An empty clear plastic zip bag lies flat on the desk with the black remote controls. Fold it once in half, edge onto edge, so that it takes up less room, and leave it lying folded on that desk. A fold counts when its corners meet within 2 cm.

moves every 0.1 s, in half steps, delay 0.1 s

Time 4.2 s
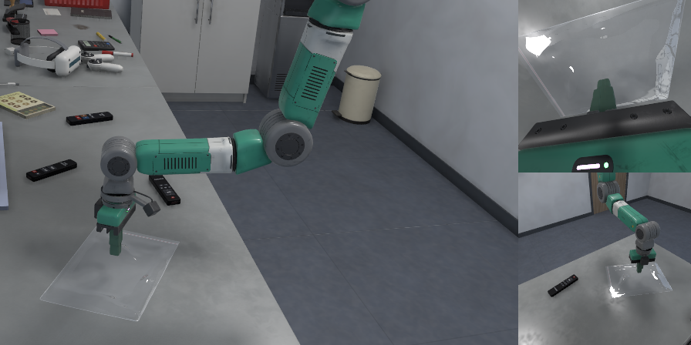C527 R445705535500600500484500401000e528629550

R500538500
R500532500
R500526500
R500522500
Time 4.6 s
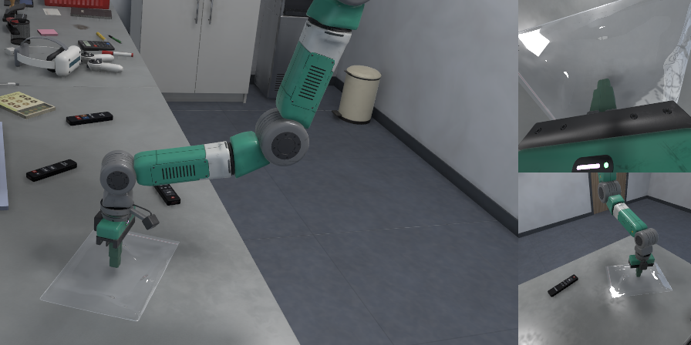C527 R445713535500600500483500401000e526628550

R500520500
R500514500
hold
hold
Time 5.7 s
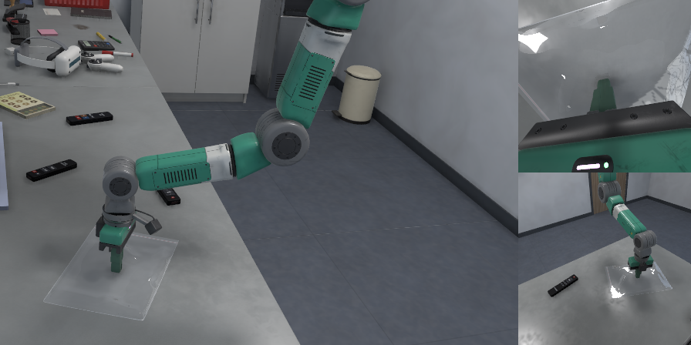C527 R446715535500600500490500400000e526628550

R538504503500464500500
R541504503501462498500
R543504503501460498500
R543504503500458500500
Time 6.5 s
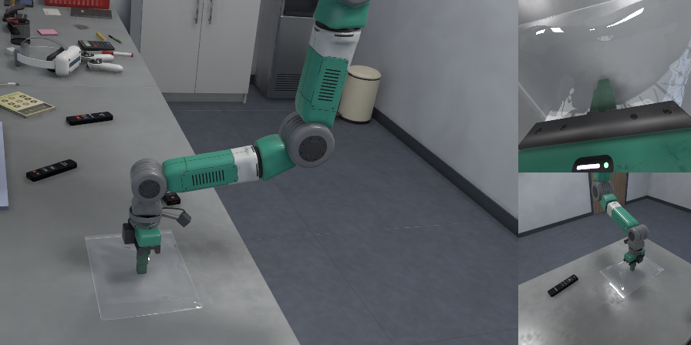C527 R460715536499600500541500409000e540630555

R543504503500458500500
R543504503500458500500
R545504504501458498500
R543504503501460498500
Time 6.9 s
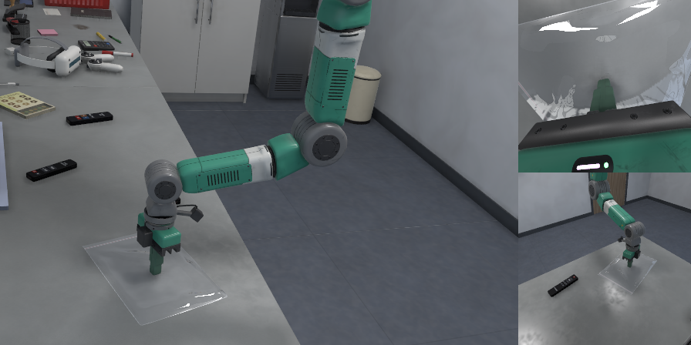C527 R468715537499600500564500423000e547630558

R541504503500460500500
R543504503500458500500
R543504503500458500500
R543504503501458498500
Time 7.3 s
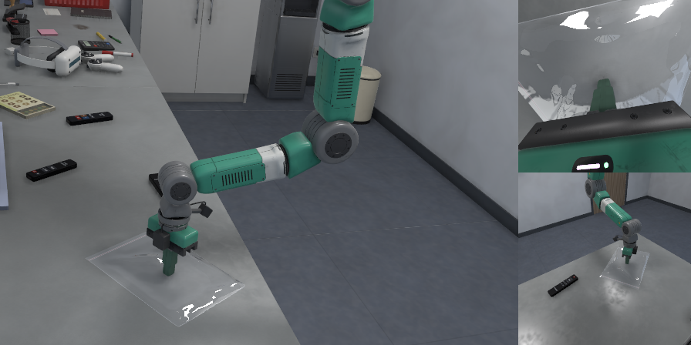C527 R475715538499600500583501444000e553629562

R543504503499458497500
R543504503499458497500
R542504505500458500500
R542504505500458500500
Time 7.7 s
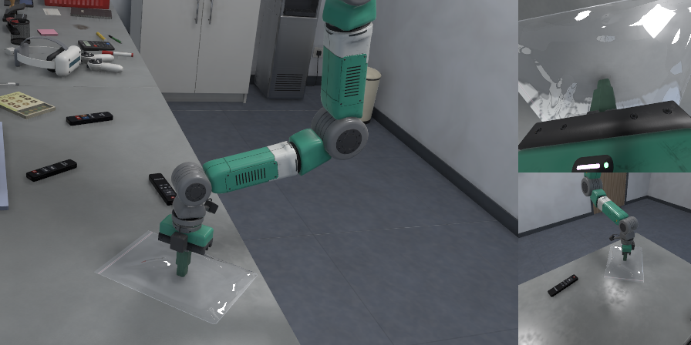C527 R483715538500600500595500468000e559628566

R543504503500458500500
R543504503500460500500
R543504503501460498500
R543504503501460498500
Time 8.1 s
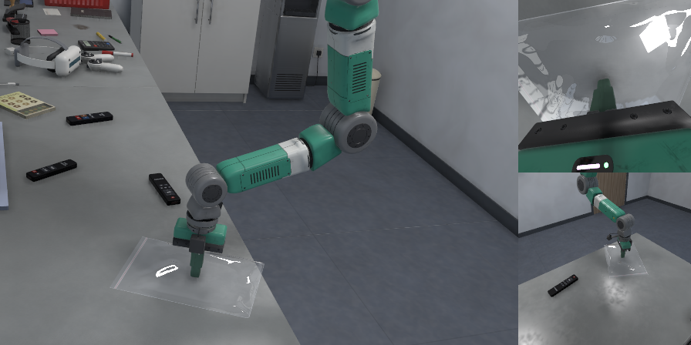C527 R490715539499600500600501495000e564626571

R538504503500462500500
R536504504500464500500
R531504504500470500500
R528504503501476498500
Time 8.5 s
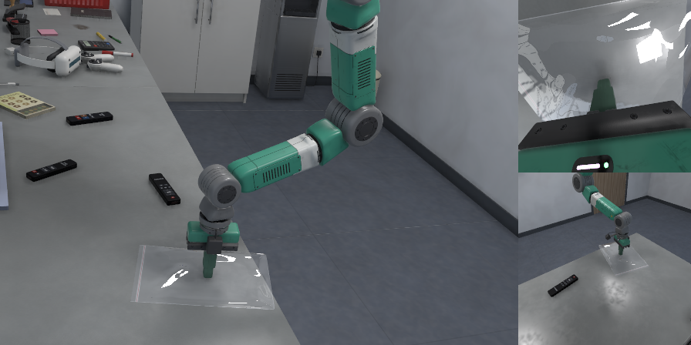C527 R497715540499600500598501520000e568623577

R524504501501480498500
R518504500499482497500
R513504502
R506504501500496500500
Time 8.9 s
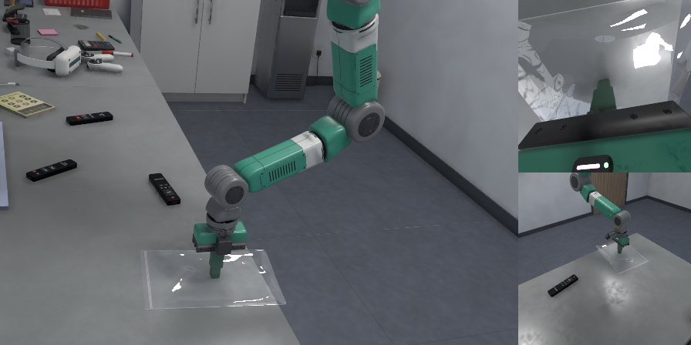C527 R501715540500600500595500532000e569622580

hold
hold
hold
hold
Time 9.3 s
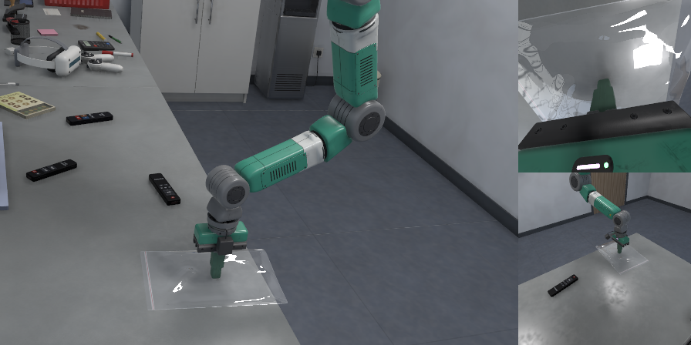C527 R501715540500600500595500532000e569622581

hold
hold
hold
hold
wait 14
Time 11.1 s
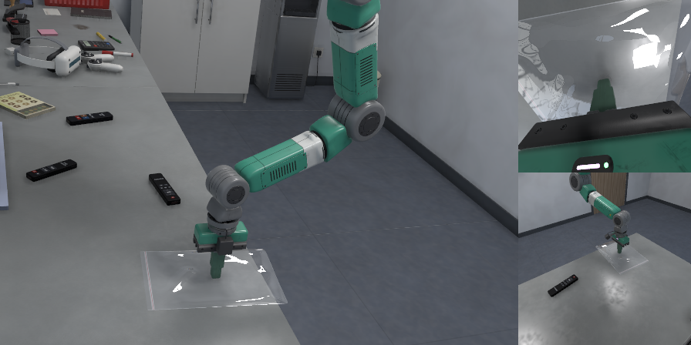C527 R501715540500600500595500532000e569622581

hold
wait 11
R504504500500494500500
R504504500500488500500
R503504499500484500500
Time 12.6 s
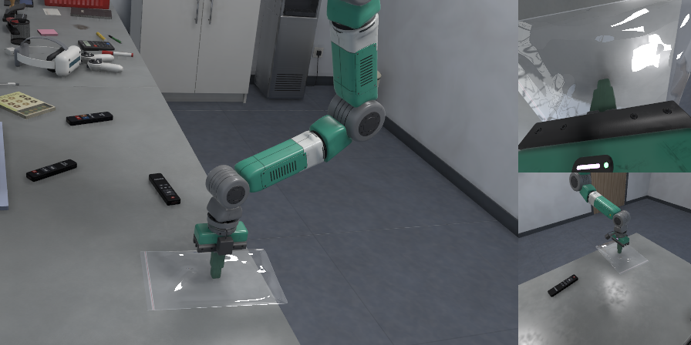C527 R501715540500600500594500533000e569622581

R502500501501486498500
R501482503
R497460510500496500500
R489442526
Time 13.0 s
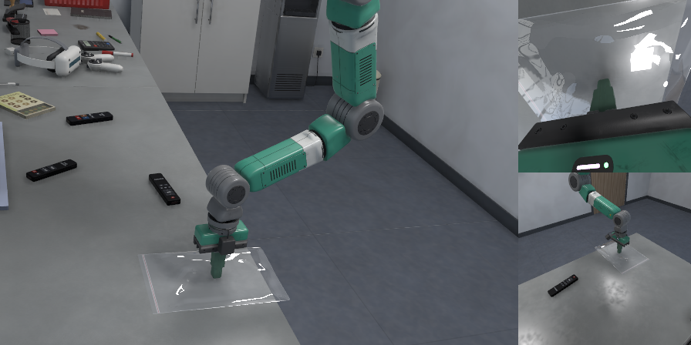C527 R501714540500600500591500541000e569622582

R479438547
R466444568
R457452586500498500500
R453466595
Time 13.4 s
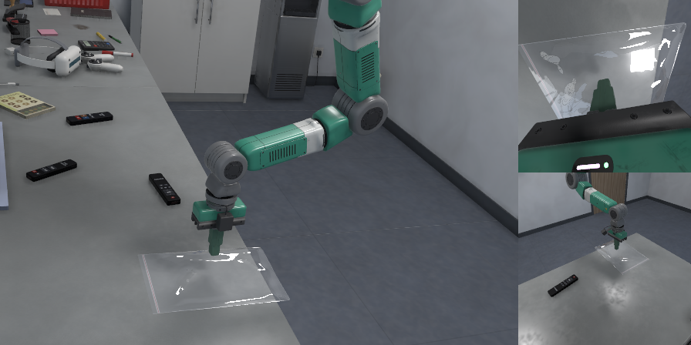C527 R497703548500600500591500542000e571619586

R452474601500498500500
R452482601500498500500
R453484604
R453488604500498500500
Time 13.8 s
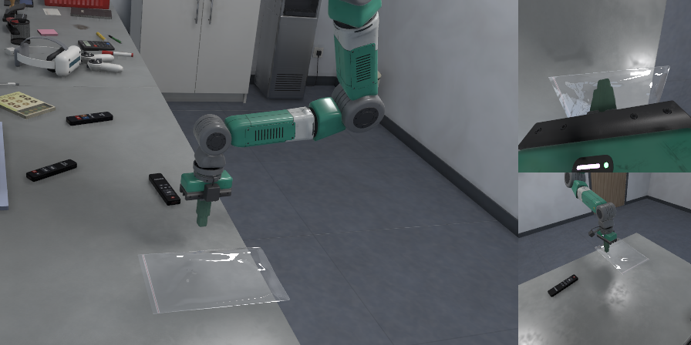C527 R488697567500600500590500543000e570619588

R452488601500496500500
R452490601
R451490603502498501500e455506509
R451492603502498501500
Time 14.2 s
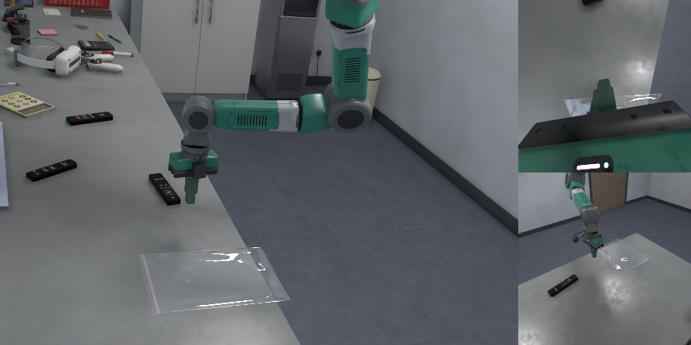C527 R479695588500600499589500545000e564620589

R451494603
R451496603502498501500
R452496601
R452498606
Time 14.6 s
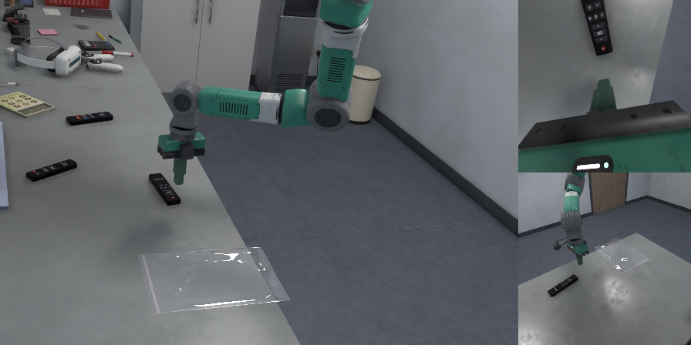C527 R469694608500600499589500546000e553621591

R452500606
R450504605
R450508600
R454510593
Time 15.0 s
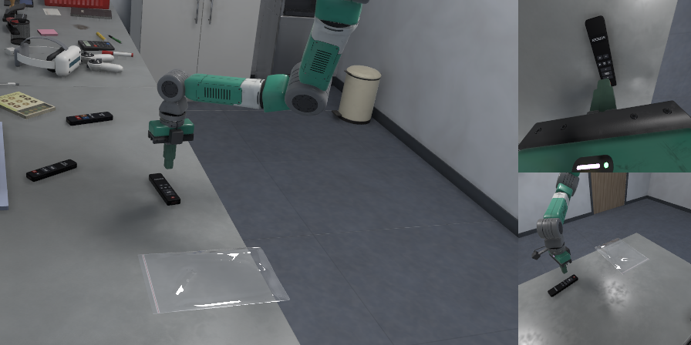C527 R460694628500600499588500547000e540616602

R461510579
R476506548
R490502520
hold
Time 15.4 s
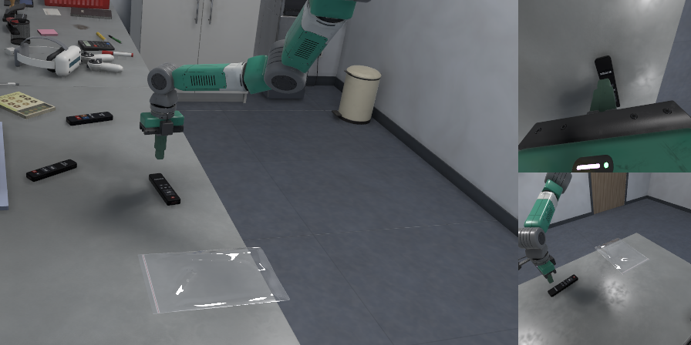C527 R453696643500600499589500546000e528608611

hold
hold
R497514505500500500540
R495526511500500500540
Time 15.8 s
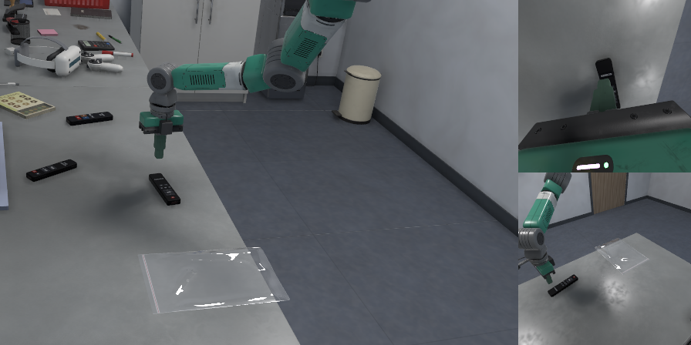C527 R453696643500600500589500546000e528608611

R494540513500500500540
R495548511500502500540
R496558509500502500530
R497560505
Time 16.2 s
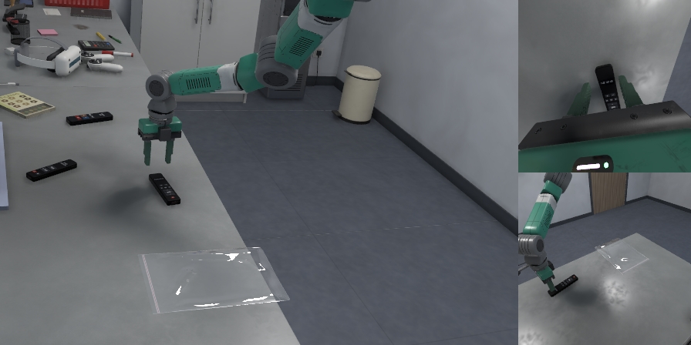C527 R452703645500600500589500546060e522607611

R499554502
R500546500
R499528502
hold
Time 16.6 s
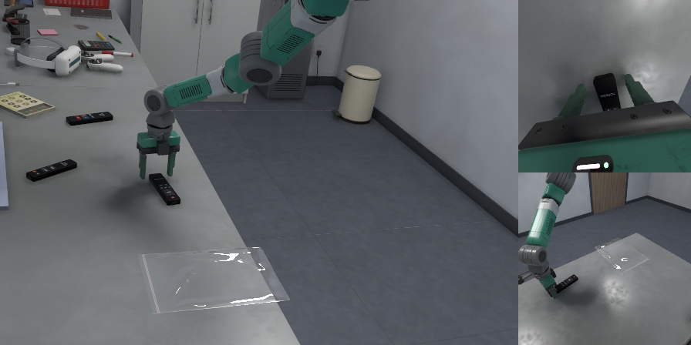C527 R451713646500600499589500546070e510605607

hold
hold
hold
R500500500500500500492
hold
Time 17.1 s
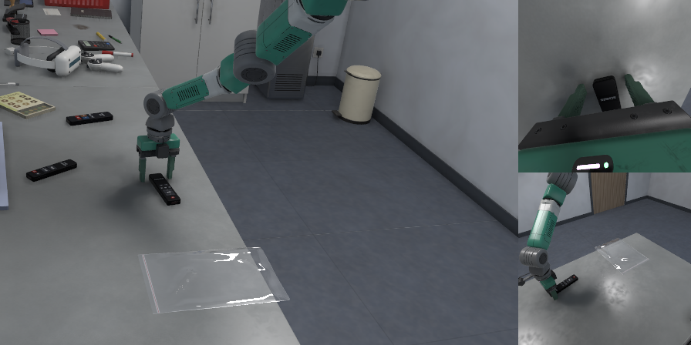C527 R451715646500600500589500546070e508604606

R500500500500500500492
hold
R501500498500500500492
hold
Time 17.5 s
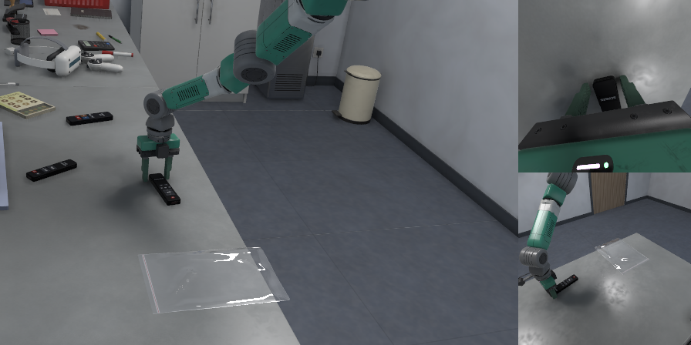C527 R451715646500600500589500546054e508604606

R500500500500500500492
hold
R500500500500500500492
R500500500
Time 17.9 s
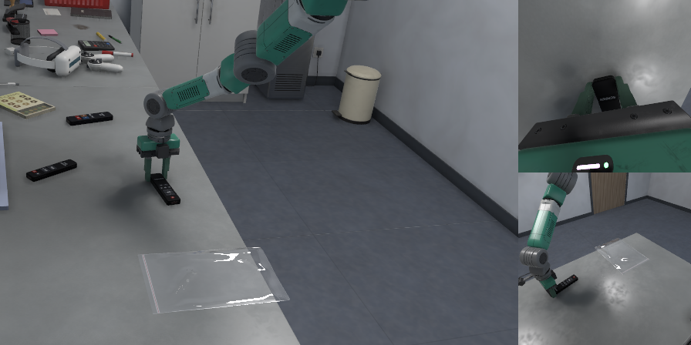C527 R451715646500600500589500546039e508604606

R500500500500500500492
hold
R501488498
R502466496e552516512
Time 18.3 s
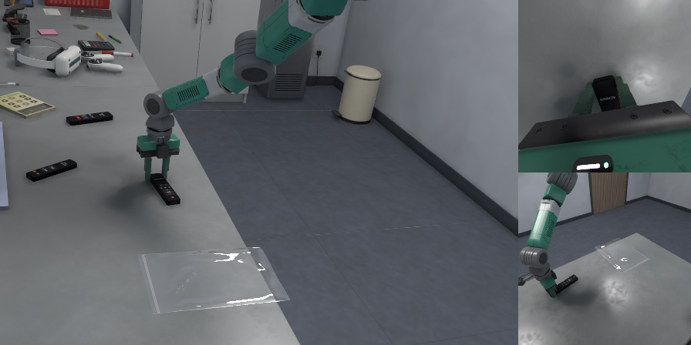C527 R451715646500600500589500546038e508604606

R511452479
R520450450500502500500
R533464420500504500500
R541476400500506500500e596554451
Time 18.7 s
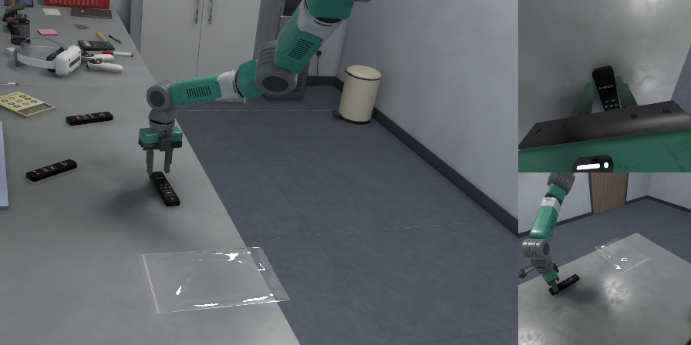C527 R454706640500600500589500545039e523609608

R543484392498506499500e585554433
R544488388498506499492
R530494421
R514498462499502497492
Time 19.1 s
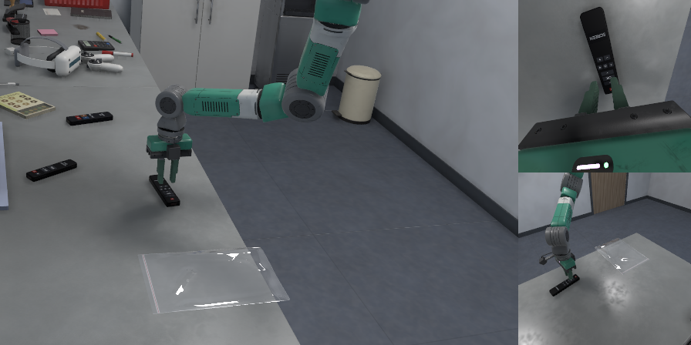C527 R462703619499600500591500541023e541620596

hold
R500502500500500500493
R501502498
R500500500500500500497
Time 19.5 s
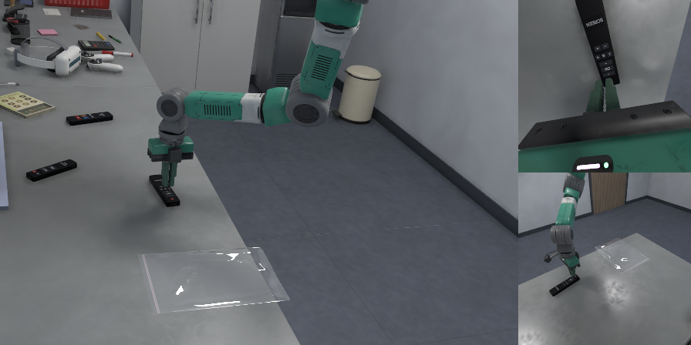C527 R463703617500600500591500541006e543621593

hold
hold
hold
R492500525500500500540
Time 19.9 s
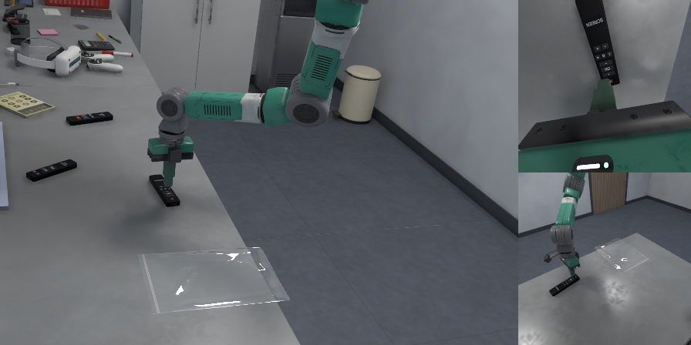C527 R463703617500600500591500541000e543621593

R480502553500498500540
R470502579500498500540
R468504582500496500540
R468510582
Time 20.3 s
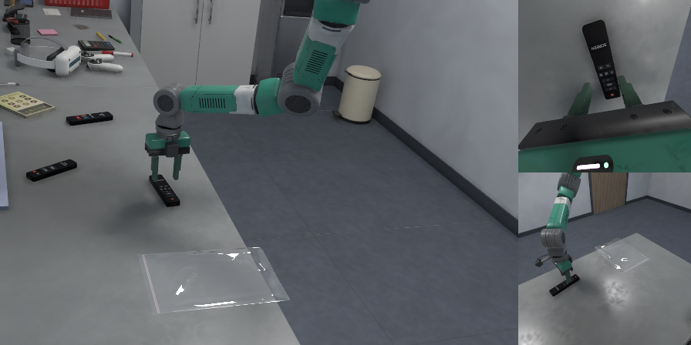C527 R459703627500600500591500542058e538618599

R468518578
R473532558499498502500
R483542539
R493548519
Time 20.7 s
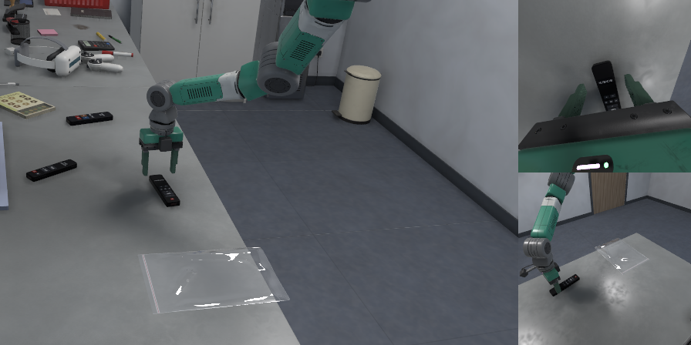C527 R453708641500600499590500544070e524610608

R498544508
R500528500
R502510501
R502502501
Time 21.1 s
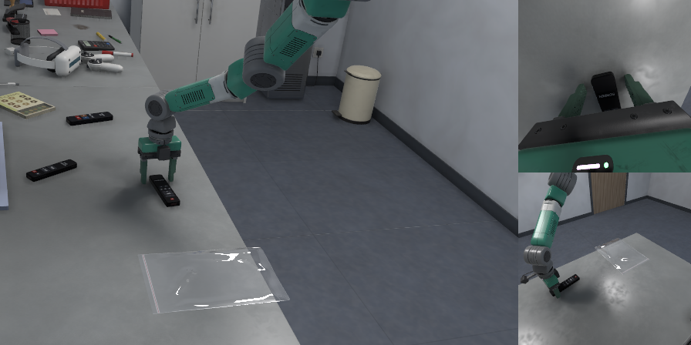C527 R453715642500600499590500544070e515607606

hold
hold
R500500500502500501460
R500500500502500501460
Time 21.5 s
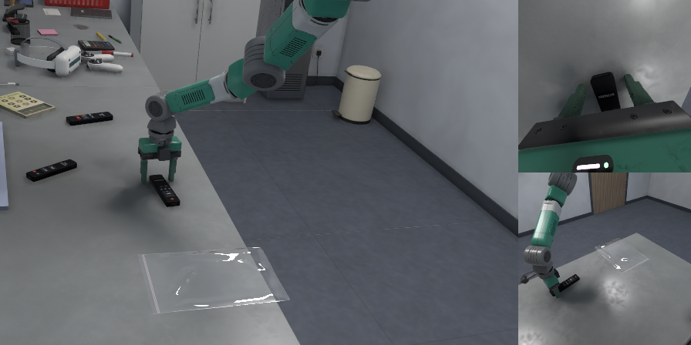C527 R453715643500600500590500544070e515607606

R500500500500500500460
R500500500500500500460
hold
hold
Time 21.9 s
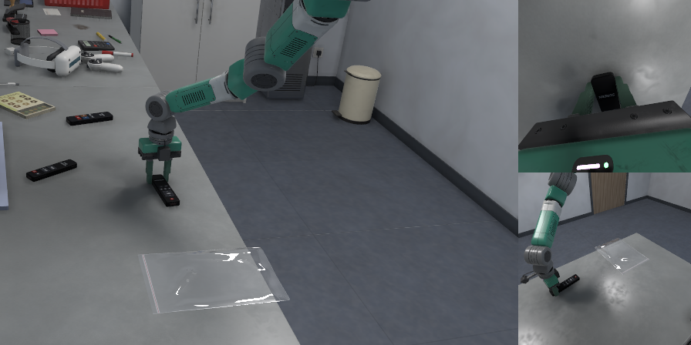C527 R453715643500600500590500544038e515608606

R498496499
R499488497
R501480494
R504474493e529510501
